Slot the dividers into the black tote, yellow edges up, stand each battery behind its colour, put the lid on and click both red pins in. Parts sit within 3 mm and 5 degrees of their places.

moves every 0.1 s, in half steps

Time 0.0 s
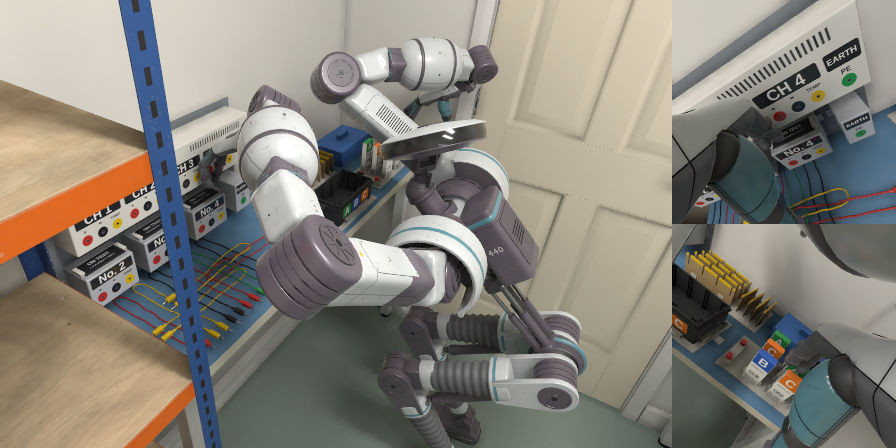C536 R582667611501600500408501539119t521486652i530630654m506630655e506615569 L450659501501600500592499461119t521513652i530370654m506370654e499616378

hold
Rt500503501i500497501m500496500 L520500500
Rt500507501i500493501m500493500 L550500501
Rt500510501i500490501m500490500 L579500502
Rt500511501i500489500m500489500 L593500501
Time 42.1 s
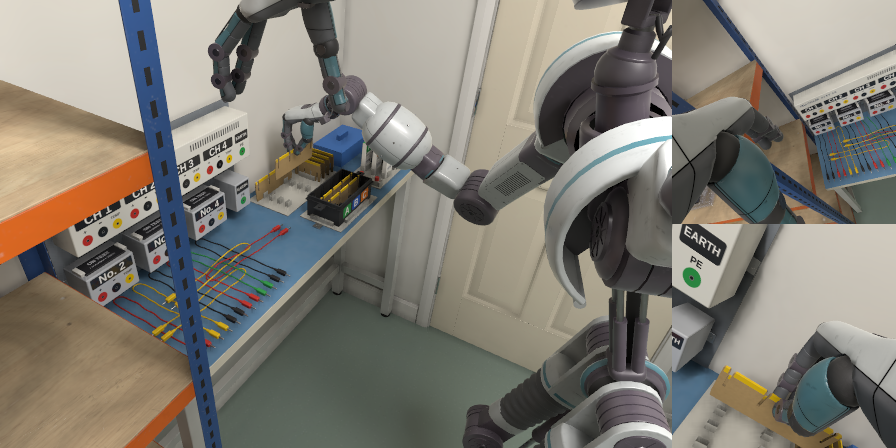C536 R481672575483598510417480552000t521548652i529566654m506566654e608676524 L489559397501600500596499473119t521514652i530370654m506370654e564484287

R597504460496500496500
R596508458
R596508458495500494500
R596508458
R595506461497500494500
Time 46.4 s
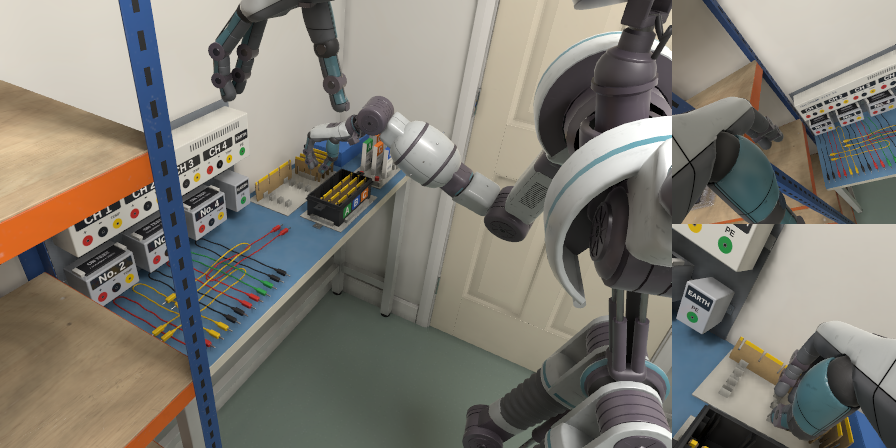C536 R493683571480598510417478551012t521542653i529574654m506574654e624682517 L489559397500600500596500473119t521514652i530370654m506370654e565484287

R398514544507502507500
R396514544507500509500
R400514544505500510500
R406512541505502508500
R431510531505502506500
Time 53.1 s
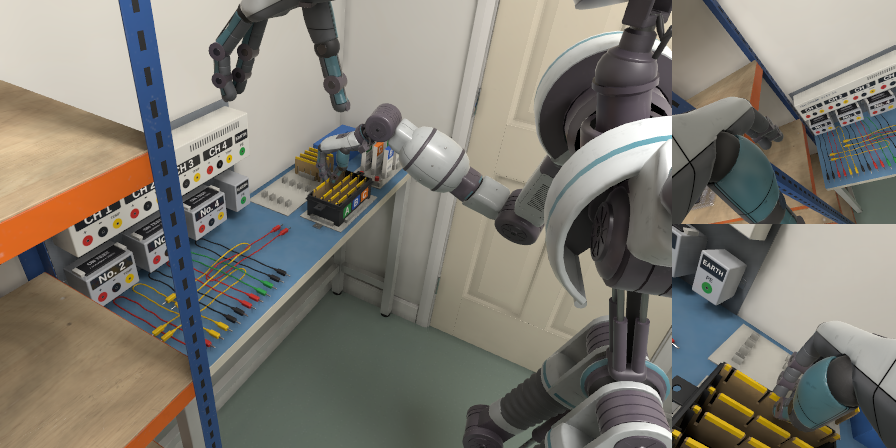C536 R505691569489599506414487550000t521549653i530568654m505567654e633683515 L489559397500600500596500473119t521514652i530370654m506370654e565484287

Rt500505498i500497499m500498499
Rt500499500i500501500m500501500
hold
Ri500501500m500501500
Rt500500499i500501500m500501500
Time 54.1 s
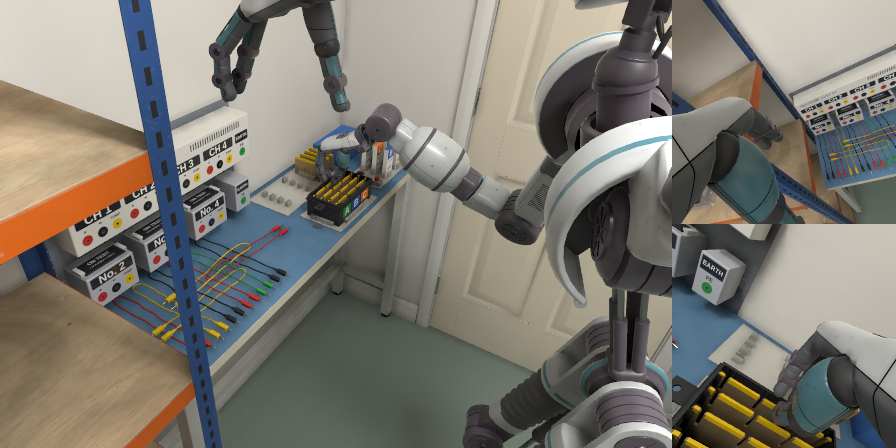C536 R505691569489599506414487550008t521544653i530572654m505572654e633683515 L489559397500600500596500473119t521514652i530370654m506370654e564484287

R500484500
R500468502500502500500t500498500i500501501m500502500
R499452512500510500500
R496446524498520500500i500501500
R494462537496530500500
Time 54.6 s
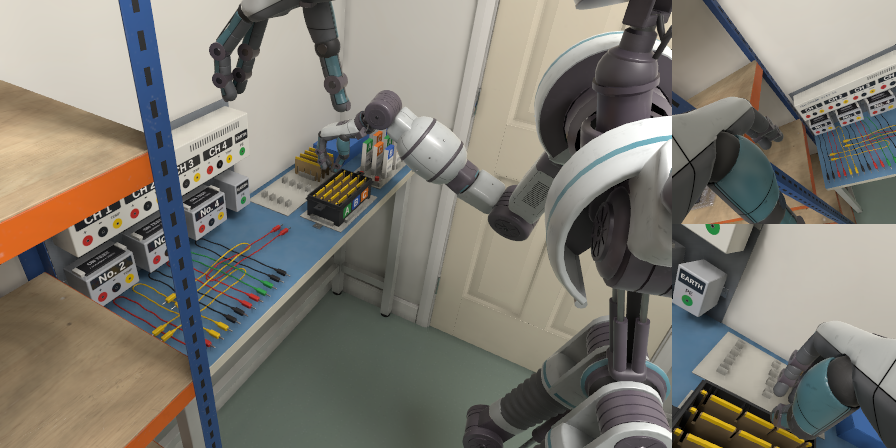C536 R505682571489599506418487556011t521542653i530573655m505574654e629682517 L489559397500600500596500473119t521514652i530370654m506370654e565484287

R494486543496536500500
R494500545496538500500
R492502545498538500500
R492504545498538500500
R494504545498538500500
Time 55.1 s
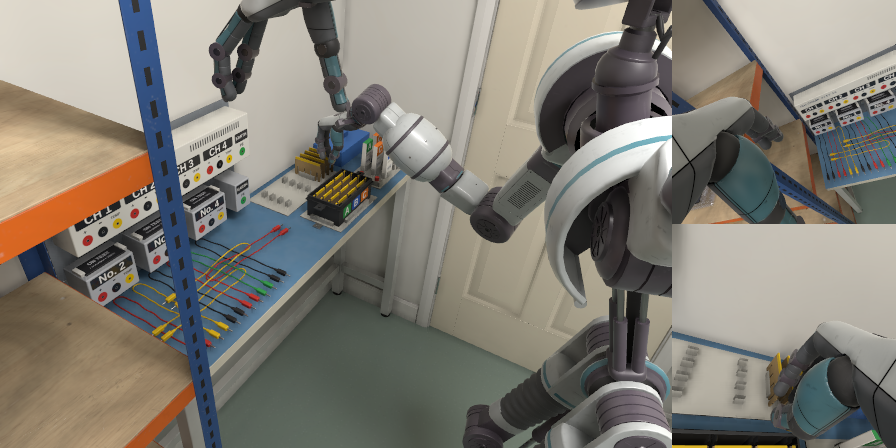C536 R504681583490599505441490580012t521542653i530574654m505574655e617682515 L489559397500600500596500473119t521514652i530370654m506370654e565484287

R494504545498538500500
R494504545498538500500
R492504547498538500500
R492504547496538500500
R494504545496538500500
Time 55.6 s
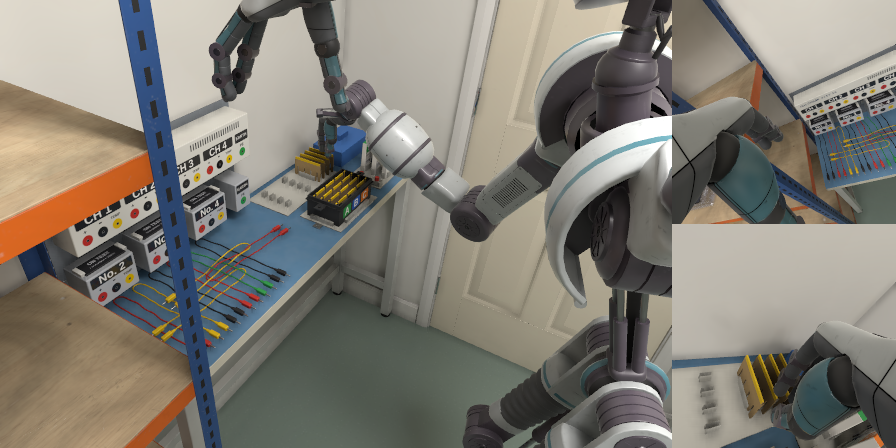C536 R502681594491599505471493595012t521542653i530574654m505574655e603681514 L489559397500600500596500473119t521514652i530370654m506370654e565484287

R494504545498538500500
R494504545498538498500
R494504547498540498500
R492504547498538500500
R492506545498538500500
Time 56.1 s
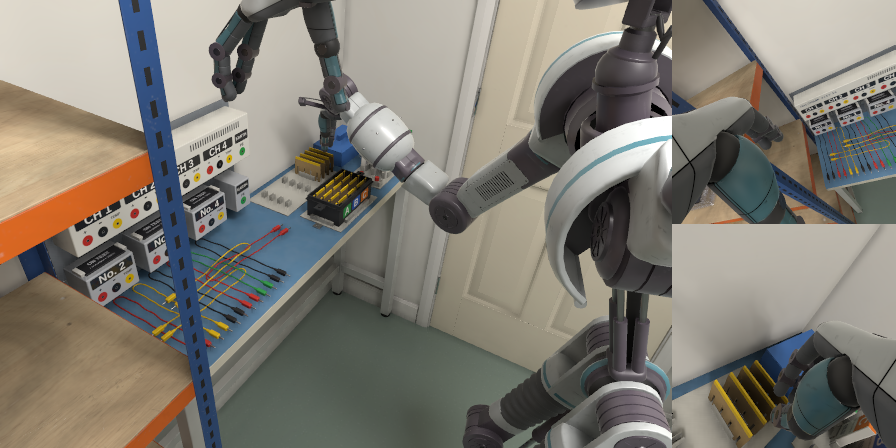C536 R500682607492600504508497600012t521542653i530574654m505574655e589676515 L489559397500600500596500473119t521514652i530370654m506370654e565484287

R494504545498538500500
R494504547498538500500
R494504547496538500500
R494504547496538500500
R494504545498538500500
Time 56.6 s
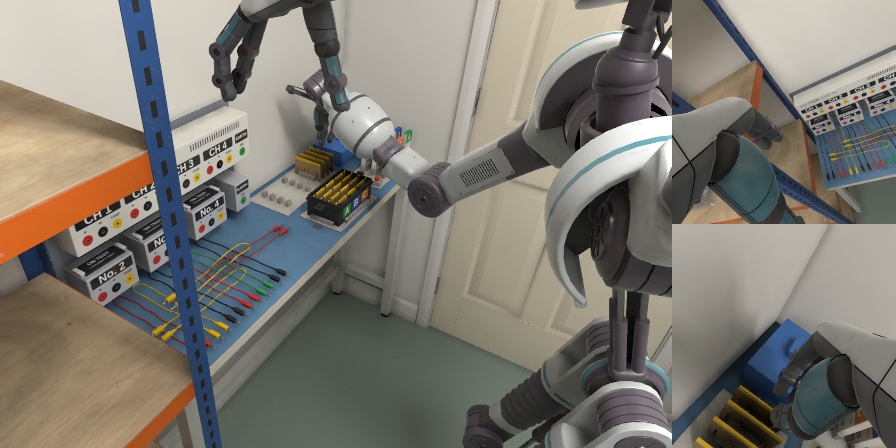C536 R498683619493600502541501591012t521542653i530574654m505574655e574667519 L489559397500600500596500473119t521514652i530370654m506370654e565484287

R494504541498534500500
R497502526498520500500
R499500510500508500500
hold
hold
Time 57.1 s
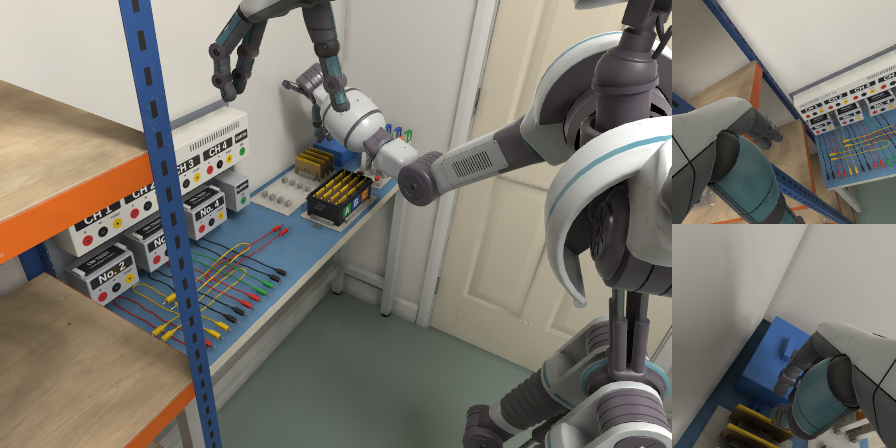C536 R498683623493600502553501585012t521542653i530574654m505574655e568661521 L489559397500600500596500473119t521514652i530370654m506370654e564484287

R500528496502498498500
R497554492
R497566494502498500500
R498548500t500503500m500498500
R500530498t500506500i500496501m500495500
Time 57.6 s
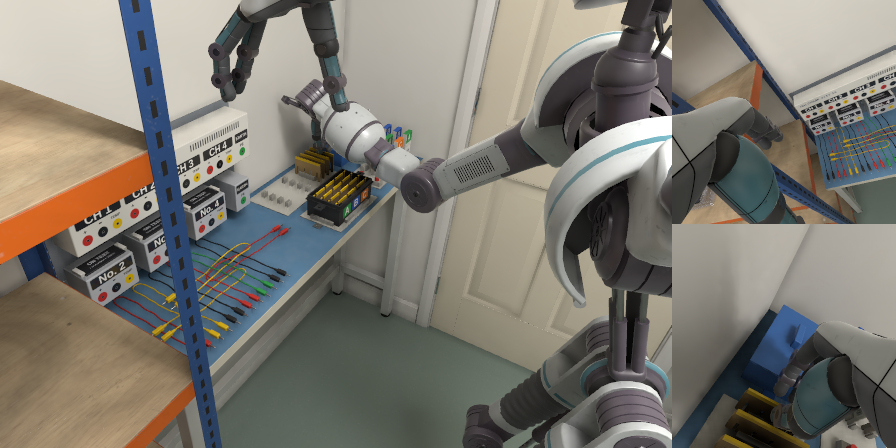C536 R497695622494600503552500586010t521543653i530574654m505573655e570664519 L489559397500600500596500473119t521514652i530370654m506370654e565484287

R500510496
R497498494t500506500i500495500m500495500
Rt500505500i499494500m500495500
Rt501504498i499496498m501499499
Rt501511496i499492497m501497498
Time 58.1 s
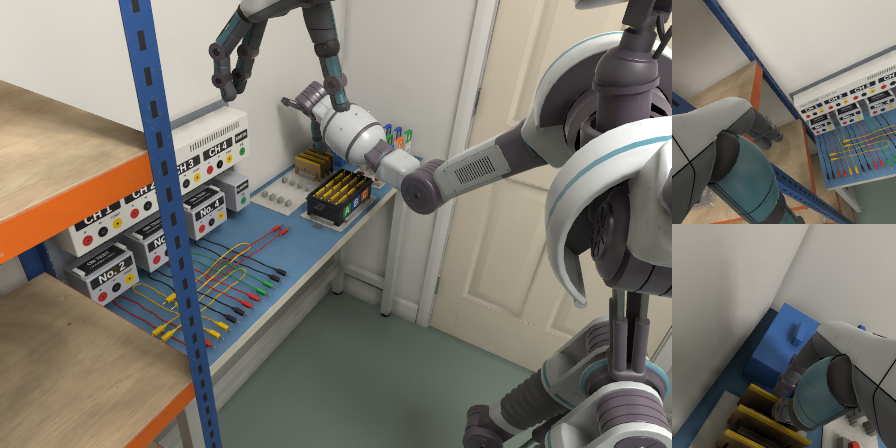C536 R497695621494600504551500586000t521548654i530568655m506568655e570665518 L489559397500600500596500473119t521514652i530370654m506370654e565484287

R500502500t502519492i500488494m501495496
Rt502520492i500488495m500493497
Rt502520492i500487495
hold
R500496498
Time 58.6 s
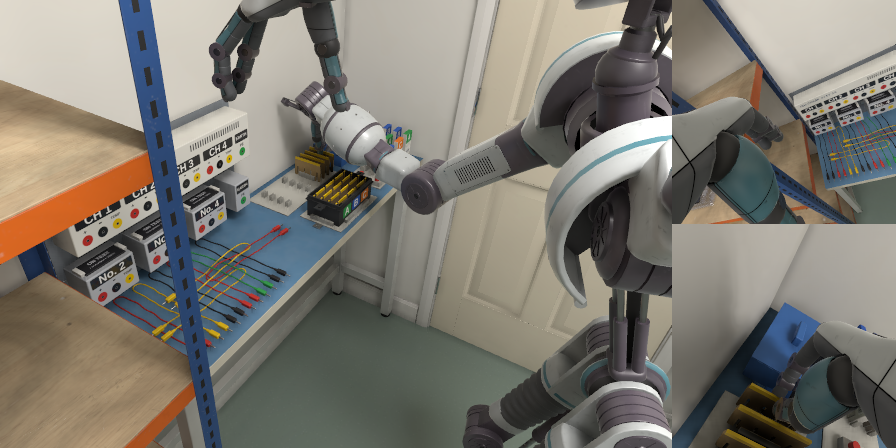C536 R497696621494600504552500586000t521550653i531567654m505568654e570665518 L489559397500600500596500473119t521514652i530370654m506370654e564484287

R500478498m501493497
R500456500
R500428500e494482519
R501410494
R503410472
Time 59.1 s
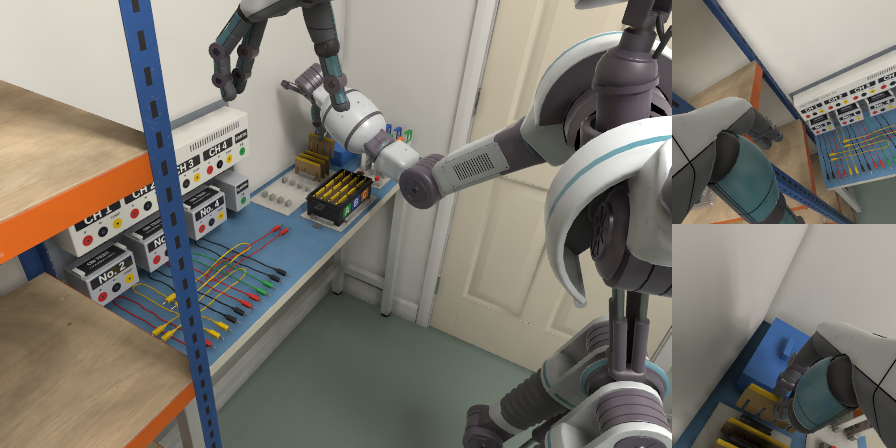C536 R497679620494600504552500586000t521550653i531567654m506568654e569662521 L489559397500600500596500473119t521514652i530370654m506370654e565484287

R505428443
R504460415500500498500
R506488399
R507506389e494552416
R507508389500502498500e473550390
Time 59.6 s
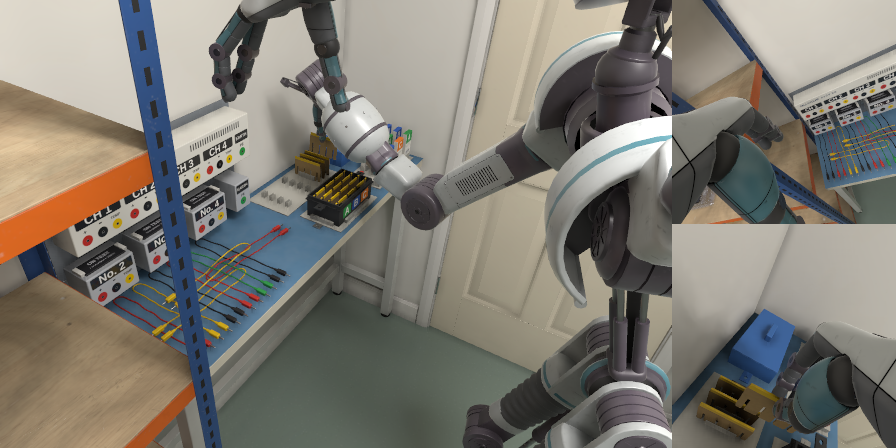C536 R499672597493600505552500586000t521550653i531567654m506568654e569671509 L489559397501600500596499473119t521514652i530370654m506370654e564484287

R507506389500502496500e480544395
R507508389
R509506389500500496500
R509510391
R507508391500500498500
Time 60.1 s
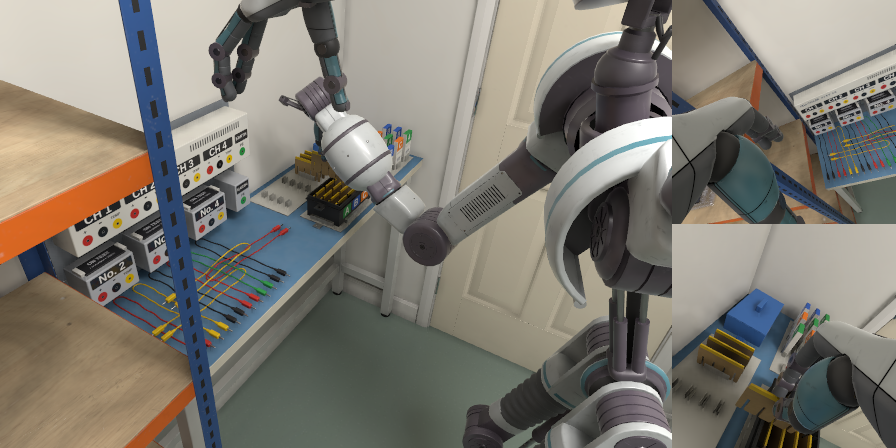C536 R502673569495600506552498585000t521550653i531567654m506568654e569681487 L489559397500600500596499473119t521514652i530370654m506370654e564484287

R507508391e504526413
R506508395e496520400
R505508405500502496500e495514406
R504504441e497508444
R502504478e498504478
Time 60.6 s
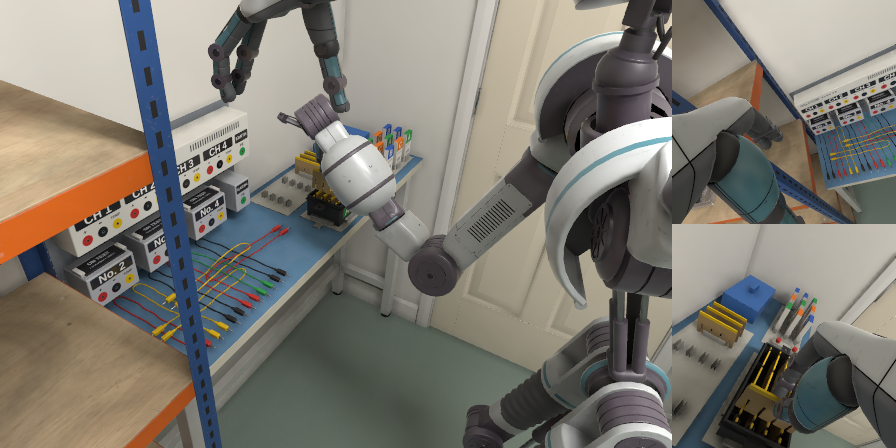C536 R504674547496600507553497585000t521550653i531567654m506568654e570686466 L489559397501600500596499473119t521514652i530370654m506370654e564484287

hold
hold
hold
hold
R497506494502500498500
